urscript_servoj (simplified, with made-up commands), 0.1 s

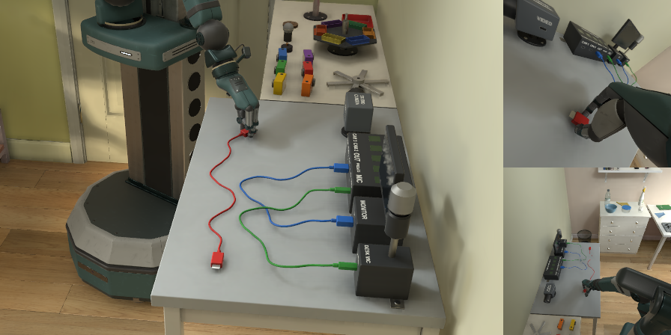R joints -73 33 111 -2 8, 208 552 15, -8 4 -100, 40 92 0, 9, tips 15 29 124, 15 61 126, 6 44 70. Torso joints 540. Base. Camera 1370 1352 796, -70 -47 -53, -57 82 3
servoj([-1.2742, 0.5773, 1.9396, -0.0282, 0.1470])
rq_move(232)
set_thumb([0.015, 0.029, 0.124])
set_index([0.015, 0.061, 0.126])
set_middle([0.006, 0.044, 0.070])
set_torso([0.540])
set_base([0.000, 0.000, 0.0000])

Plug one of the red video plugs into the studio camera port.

servoj([-1.2606, 0.5817, 1.9651, -0.0893, 0.3851])
rq_move(255)
set_thumb([0.015, 0.034, 0.123])
set_index([0.015, 0.057, 0.125])
set_base([0.000, 0.000, -0.0001])
